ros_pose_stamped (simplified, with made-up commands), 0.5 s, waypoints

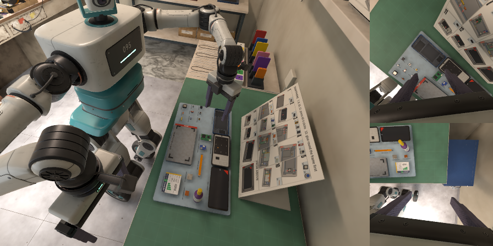R 338 -434 1014, 0 0 -100, 0 -100 0, 128. L 494 69 939, 0 0 -100, 87 -49 0, 87. Base. Camera 530 -504 1505, -18 62 -77, 93 35 6
right_pose: {position: {x: 0.3383, y: -0.4342, z: 1.0138}, orientation: {x: -1.000, y: 0.000, z: 0.000, w: 0.000}}
right_gripper: {position: 0.1280}
left_pose: {position: {x: 0.4938, y: 0.0690, z: 0.9393}, orientation: {x: -0.864, y: -0.503, z: 0.001, w: 0.001}}
left_gripper: {position: 0.0874}
base: {forward: 0.0000, left: 0.0000, turn_left: 0.000}

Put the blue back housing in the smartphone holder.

right_pose: {position: {x: 0.3382, y: -0.4342, z: 1.0138}, orientation: {x: -1.000, y: 0.000, z: 0.000, w: 0.000}}
left_pose: {position: {x: 0.5280, y: 0.1317, z: 0.8697}, orientation: {x: -0.649, y: -0.760, z: 0.002, w: 0.000}}
left_gripper: {position: 0.0880}
